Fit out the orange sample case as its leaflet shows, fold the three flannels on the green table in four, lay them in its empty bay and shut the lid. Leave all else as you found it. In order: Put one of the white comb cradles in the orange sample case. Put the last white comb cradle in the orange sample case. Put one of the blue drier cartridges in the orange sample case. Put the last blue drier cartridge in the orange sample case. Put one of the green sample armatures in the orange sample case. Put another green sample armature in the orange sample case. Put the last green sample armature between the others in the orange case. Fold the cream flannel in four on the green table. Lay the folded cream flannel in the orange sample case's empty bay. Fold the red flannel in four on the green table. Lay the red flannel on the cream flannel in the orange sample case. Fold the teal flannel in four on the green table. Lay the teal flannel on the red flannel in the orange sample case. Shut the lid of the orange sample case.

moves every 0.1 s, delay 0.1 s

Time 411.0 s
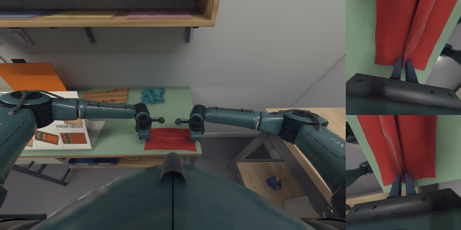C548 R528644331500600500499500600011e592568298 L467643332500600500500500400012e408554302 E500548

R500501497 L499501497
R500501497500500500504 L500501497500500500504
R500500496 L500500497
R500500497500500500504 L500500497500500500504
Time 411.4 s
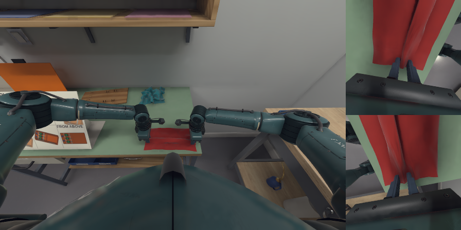C548 R528644330500600500499500600019e593568298 L467643331500600500500500400020e407554302 E500548

R500501497 L500500497e499497500
R500501497500500500504 L500500497500500500504e499497500
R500500497 L500500497e499497500
R500500497500500500504 L500500498500500500504
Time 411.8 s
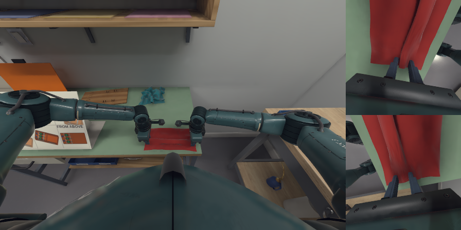C548 R528644329500600500499500600027e593568298 L467643329500600500500500400028e407553302 E500548

R500501497 L500500498
R500501497500500500504 L500500497500500500504
R500500497 L500500497
R500500497500500500504 L500501497500500500504
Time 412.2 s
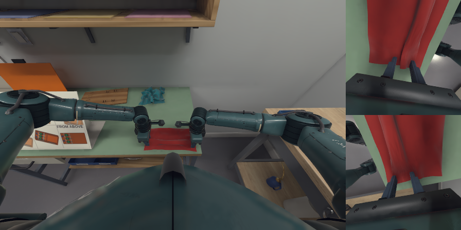C548 R528644328500600500499500600035e594568298 L467643328500600500500500400035e407553302 E500548

R501501497 L500501497
R501501497500500500504 L500500497500500500504
R500500496 L499500497
R500500497 L499500497
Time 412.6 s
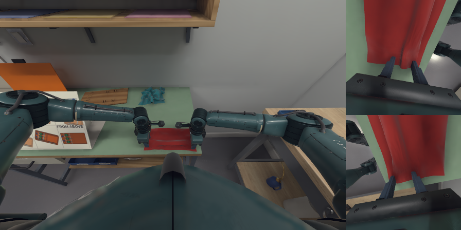C548 R528644326500600500499500600043e594568297 L467643327500600500500500400043e406553302 E500548

hold
hold
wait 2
R501500499500500500503 L500501499500500500503
R501501499500500500505 L499501499500500500505
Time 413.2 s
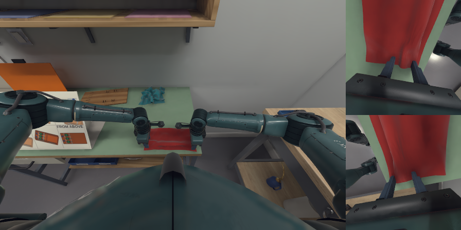C548 R528644326500600500499500600043e594568297 L467643326500600500500500400043e406553301 E500548

R502501499 L498500498
R502500499500500500503 L498500498500500500503
R502500498 L498500498
R501500498
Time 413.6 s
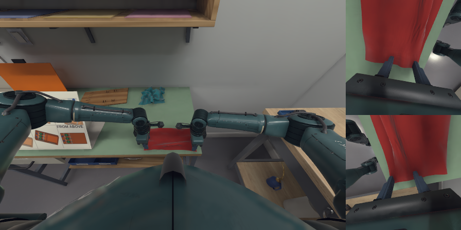C548 R529644325500600500499500600051e595568297 L466643326500600500500500400051e405553301 E500548

L499500499
hold
hold
hold
R500498501499500499497
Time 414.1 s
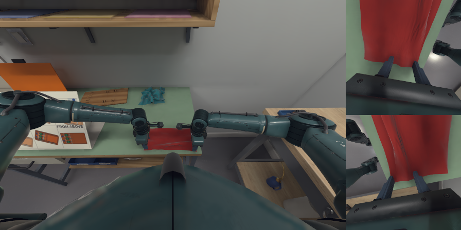C548 R529644325500600500499500600051e595568296 L466643325500600500500500400051e405553301 E500548

R500495501499500499495
R499493502
R499493502500501500496
R497496503
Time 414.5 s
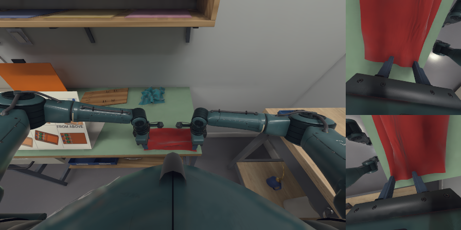C548 R529642325500600499499501600043e595568297 L466643325500600500500500400051e405553301 E500548

R495499503500500500497
R494501503
R495501504500500500497
R495502504
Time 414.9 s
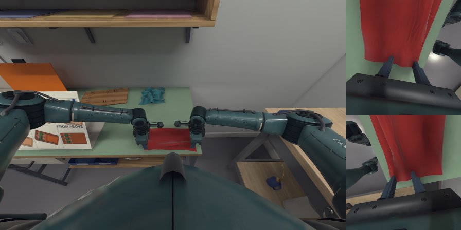C548 R527641326501600499500501600036e594568298 L466643325500600500500500400051e405553301 E500548

R495502503
R497502502
R499503501
R500504500
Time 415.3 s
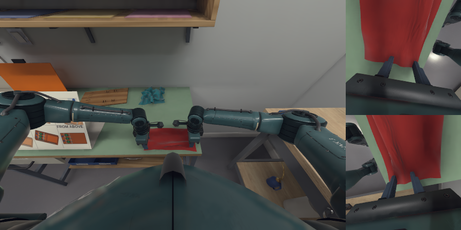C548 R525642328500600499500501600036e591568299 L466643325500600500500500400051e405553301 E500548

R500504500
R500503500
R500503500
hold
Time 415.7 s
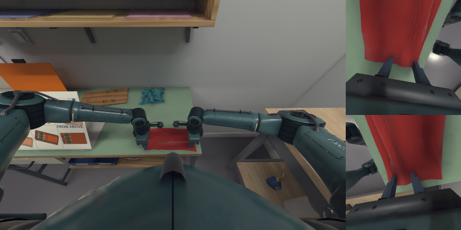C548 R525644328500600499500501600036e591569298 L466643325500600500500500400051e405553301 E500548

R501501499500500500503
R501501498
R501501497
R502501497
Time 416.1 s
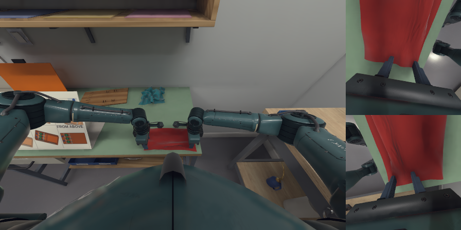C548 R526644327500600500500500600039e592569298 L466643325500600500500500400051e405553301 E500548

R502501497500500500503
R502501497
R502501497
R501501497
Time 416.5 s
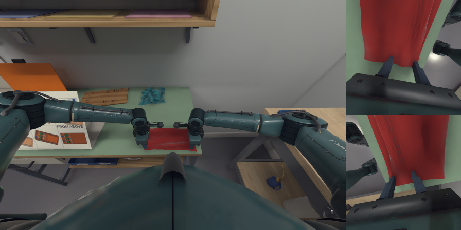C548 R526644326500600500500500600042e592569298 L466643325500600500500500400051e405553301 E500548

R501501497499500500503
R501501497
R501501498
R501501498
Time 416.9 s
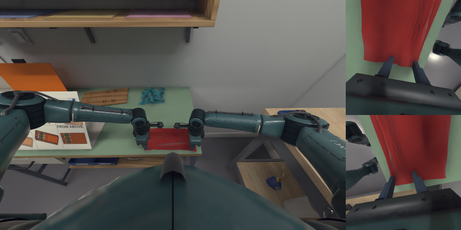C548 R526644325500600499500501600045e593569297 L466643325500600500500500400051e405553301 E500548

hold
hold
hold
R500495500500503500497 L501495501500502500497
R499489500500505501508 L501489502500505499500
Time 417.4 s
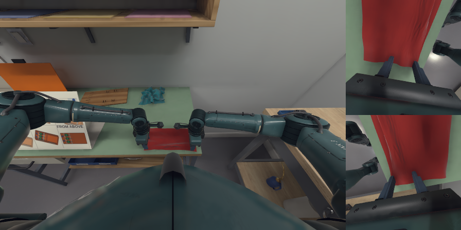C548 R527643325500600499501501600042e593569297 L466643325500600500499500400048e405552301 E500548

R498485501500506501500 L502485502500506499500
R497486500500507501500 L502487502500507499500
R495490499501510501500 L504490506500510499500
R493495498501514502500 L507494510499514499500
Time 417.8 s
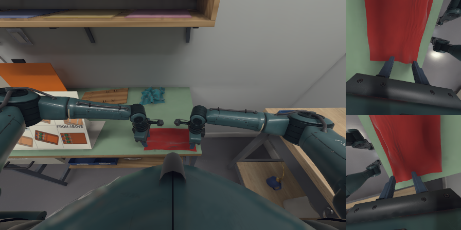C548 R526638325499600500510500600043e594568297 L467638326502600500490500400048e404550301 E500548

R491497497501516502500e498501501 L509497512499516499497
R491498496500517502500 L509498512499517499500
R491498496500517502500 L508497513499517498500
R491498496501517502500 L508497512499517498500
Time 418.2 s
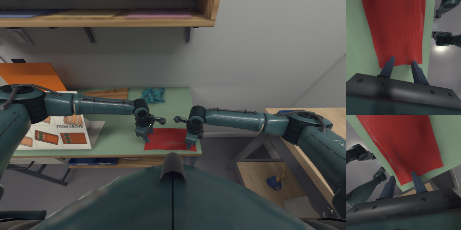C548 R522637323496600501535500594043e594569297 L470636332504600498465499406045e408549303 E500548

R491498496501517501500 L509497512499517499500
R490497496501517501500 L509498512499517499497
R491497497501516502500 L508497512499517499500e511499505
R491498497501517502500 L508498511499517498500e511498505
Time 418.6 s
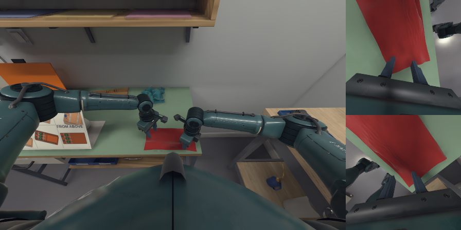C548 R518636322494600504557500582043e592571297 L474635337505600496443499418042e412550305 E500548

R490500497501517501500 L510498510500516499500
R489501498501516501500 L512500508499516499500
R488502499502516501500 L514501507499517499500
R488503500502517501500 L514502506499517499500
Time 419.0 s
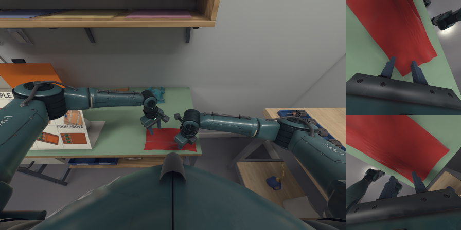C548 R514636321494600507573500568043e590573297 L478635341505600494427499431042e416550307 E500548

R488503499501517501500 L513502506499517499500
R488502499501517501500 L513501507498516499500
R488502499502516501500 L513501507498516499500
R488502499502516501500 L513501507499517499500
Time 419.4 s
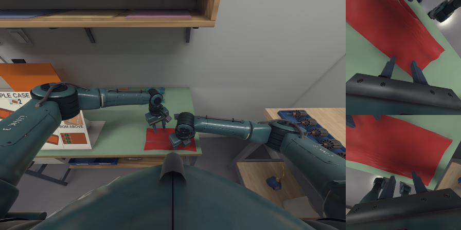C548 R509637320495599510588500548043e585577297 L483635343505599491413500451042e423552309 E500548

R488502499502517501500 L513501506499517499500
R488503499502517501500 L514502507499517499500
R487505500502517501500 L516504505499517500500
R485507500502518500500e482508501 L519506502499518500500
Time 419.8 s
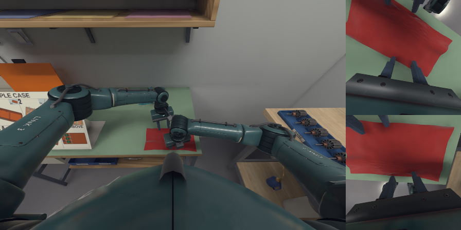C548 R504638320496599515597500526043e580581296 L489636346503599488403500474042e431554310 E500548

R484509500503518500500 L521508501499518500500
R485508501503517500500 L519508501498517500500e527505499
R491506500502511500500 L512505500499511500500e518501500
R497502500 L504501500
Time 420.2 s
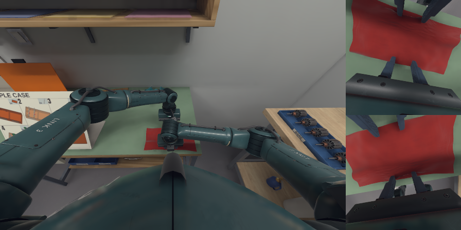C548 R498641320500598518600500501043e572584296 L497639347500599486400500499042e442557310 E500548

R500500500500500500500
R500500500500500500497
hold
R500500500
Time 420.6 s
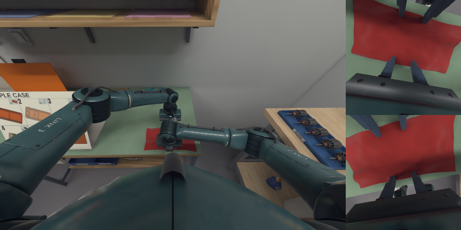C548 R498642320501598519600499500040e571585296 L497639347500599486400500500042e444557310 E500548

hold
L500501500
R500500503 L500502500
R500501505 L500503500
R500501505 L500503500
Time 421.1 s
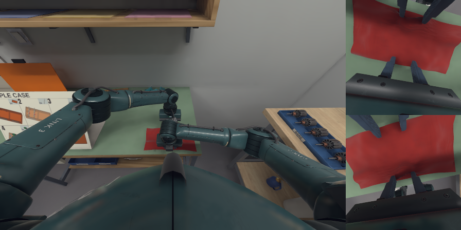C548 R498642321501598519600499500040e571585296 L497640347500599486400500499042e444557310 E500548

R500501505501500500500 L500503500
R500500505 L500503499
R500500504
hold
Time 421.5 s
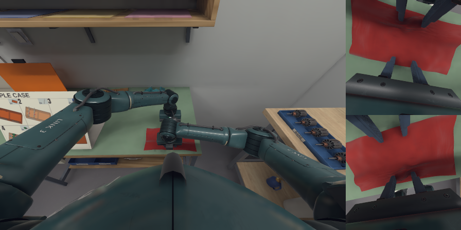C548 R498642323501598520600499500040e570584296 L497641347500599486400500500042e444558310 E500548

hold
hold
R499502500501499501500
R499503500
R500504500
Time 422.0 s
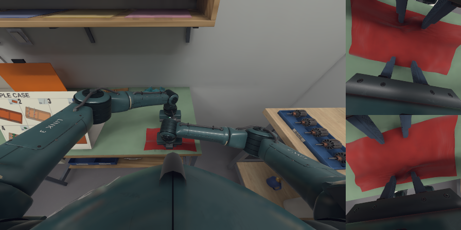C548 R497642323500598521600500501040e570585296 L497641347500599486400500499042e444558310 E500548

R500504500
R500503501501503501500
R500501501501507501500
R501500502500509500500
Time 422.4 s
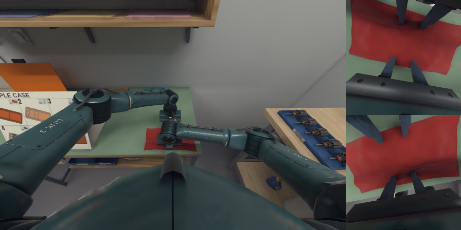C548 R497643323500598521600501496040e570586295 L497641347500599486400500499042e444558310 E500548

R500500502500508500500 L500501500
R500501502500508500500
R500501502500508500500
R500500502500509500500
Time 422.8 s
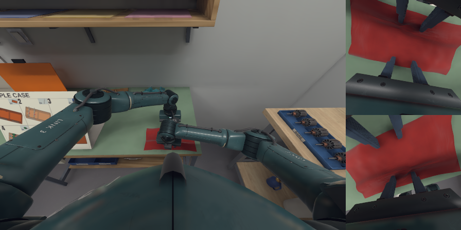C548 R498644324502598521599501486040e569586295 L497641347500599486400500499042e444558310 E500548

R500500502500508500500
R500498501500505500500
R500496500
R500495499
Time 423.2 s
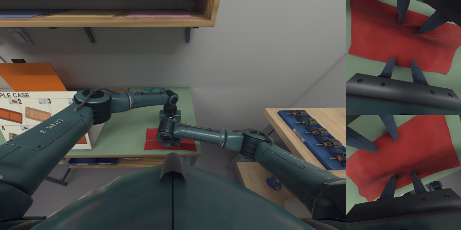C548 R498643325504598521597501477040e568587295 L497641347500599486400500499042e444558310 E500548

R500495498500499500500
R500497497500495500500
R500500495500491500500
R500502495500489500500e506496502
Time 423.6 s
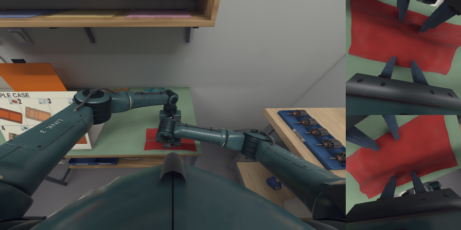C548 R498641324503598521598501481040e568587295 L497641347500599486400500499042e444558310 E500548

R500501495500489500500
R500501494500489500500
R500501494500490500500
R500501497500494500500
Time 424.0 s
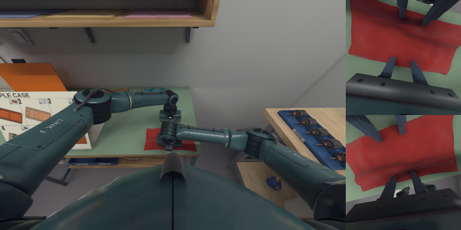C548 R498642321499598521600501499040e571585295 L497641347500599486400500499042e444558310 E500548

hold
hold
hold
R500502500 L500502500
R500503499501500500500 L500505500
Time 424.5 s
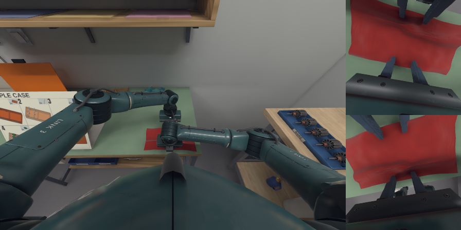C548 R498642321499598521600501501040e571585295 L497641347500599486400500499042e444558310 E500548

R500505499 L500507500
R500505499501499500500 L500507500
L500504501
hold
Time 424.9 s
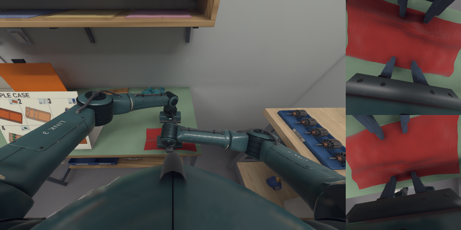C548 R497644321499597523600501501040e571586295 L497643347500599486400500499042e445560310 E500548

hold
hold
R500502500500501500490 L500501500500500500490
R500502500500501500490 L500501500500500500490
R500502500500500500490 L500501500500500500490
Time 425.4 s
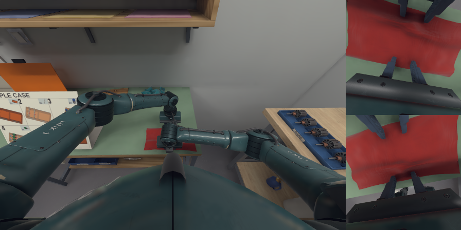C548 R498644321500597523600500501032e571586295 L497643347500599486400500500032e445560310 E500548

R499501500500500500490 L499501500500500500490
hold
R500502500
L499501500500500500497
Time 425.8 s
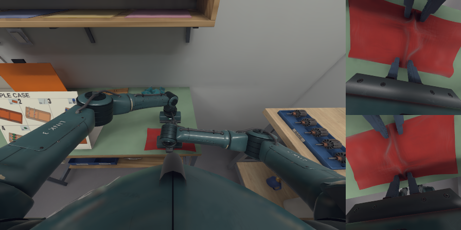C548 R497644321500597523600500501022e571586295 L497643347500599486400500500023e445560310 E500548

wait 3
L500502500
R500503500
L500502500500500501503
hold
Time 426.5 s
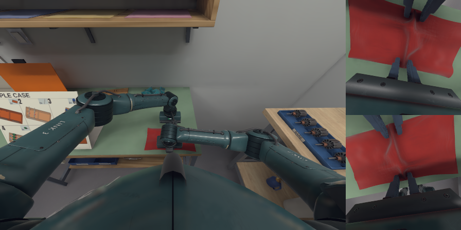C548 R497644321500597523600500501022e571586295 L497643347501599486400500500020e445560310 E500548

hold
L500502500499500500497
hold
L500502500
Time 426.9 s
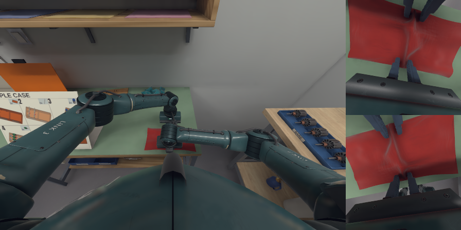C548 R497644321500597523600500501022e571586295 L497643347500599486400500500020e445560310 E500548

L500502500500500500500
hold
R500503500500500501490 L500502500500500500490
R500503500500500501490 L500502500500500500490
R500503500499500500490 L499502500500500500494
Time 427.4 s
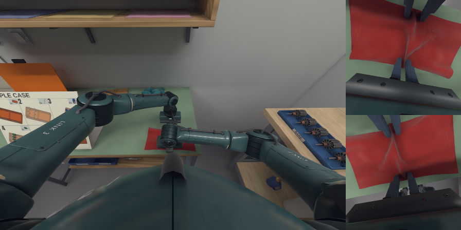C548 R498644321499597523600501501014e572586295 L497643347500599486400500500010e445560310 E500548

R499503500499500500493 L499502500500500500495
R499503500500500500493 L499502500500500501495
hold
hold
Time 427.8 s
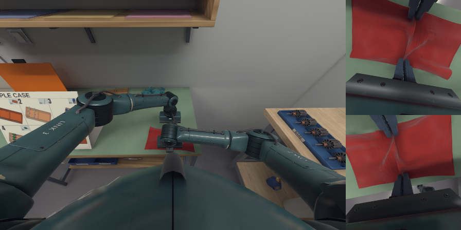C548 R498644321500597523600500501003e571586295 L497644347500599486400500500004e445560310 E500548

R499503500499500501495
hold
R499503500500500500500
hold
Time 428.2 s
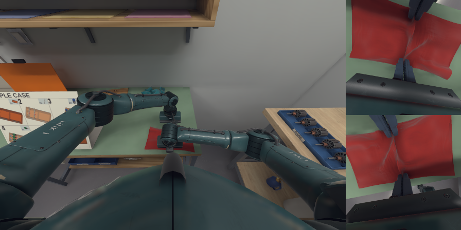C548 R498644321499597523600500501002e571586295 L497643347500599486400500499004e445560310 E500548

hold
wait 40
R499499500 L500498500
R499495500 L500495500
R499492500 L500492500
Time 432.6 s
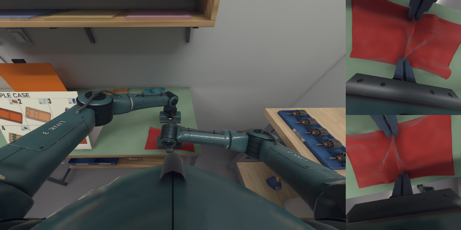C548 R498643320500597523600500501002e571586295 L497643347500599486400500500003e445559310 E500548

R500491500 L500490500
R500491500 L501490500
R501491500 L501492500
R500494500 L500495500
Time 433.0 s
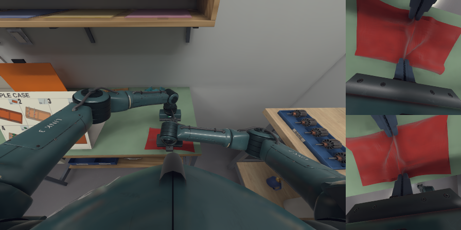C548 R498639321499597523600500501002e572585296 L497639347500599486400500500003e443557310 E500548

L500498500
hold
hold
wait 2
R500502502
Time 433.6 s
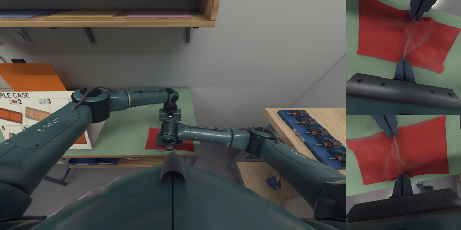C548 R498639321500597523600500501002e572585296 L497638347500599486400500500003e443557310 E500548

R500504504
R500504506
R500504506
R500504505
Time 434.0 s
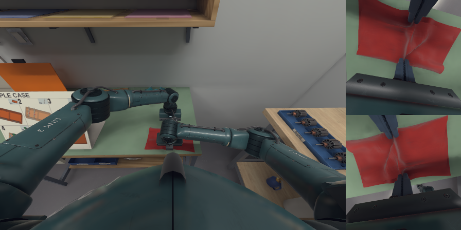C548 R498640322500597523600500501002e571585296 L497638347500599486400500500003e443557310 E500548

R500504505499500500510
R500503503499500500506
R500501502500500500506
R500501501
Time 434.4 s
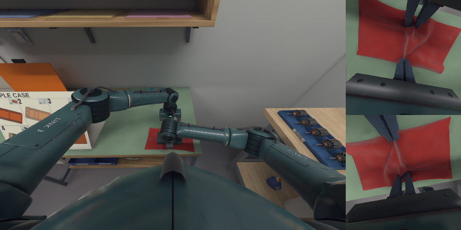C548 R498641324500598522600500501006e571585296 L497638347500599486400500500003e443557310 E500548

hold
hold
R500501500500500500507
hold
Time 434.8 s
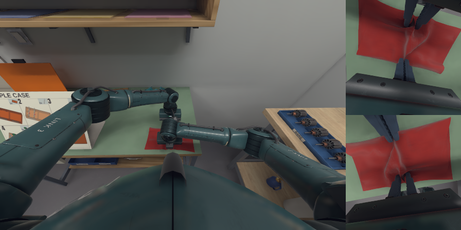C548 R498642324500597522600500501022e571585296 L497638347500599486400500500003e443557310 E500548

R500501500500500500513
R500500498498500500500
R500499496497500500517e501497502
R500498496497500500500
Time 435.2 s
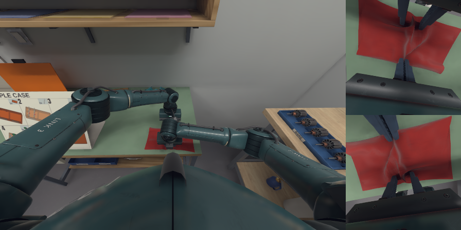C548 R498642324500598521600500501039e571585296 L497638347500599486400500500003e443557310 E500548

R500499496496500500500
R500500495494500500500
R500501494493500500500
R500502494492500500500
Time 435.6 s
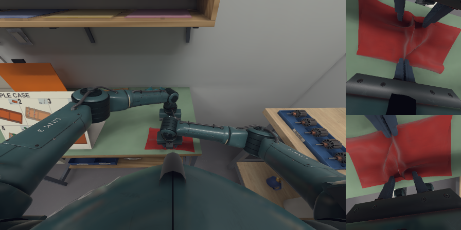C548 R498641321500599513600500501047e570584296 L497638347500599486400500500003e443557310 E500548

R500502494493500500500
R500501496495500500500
hold
hold
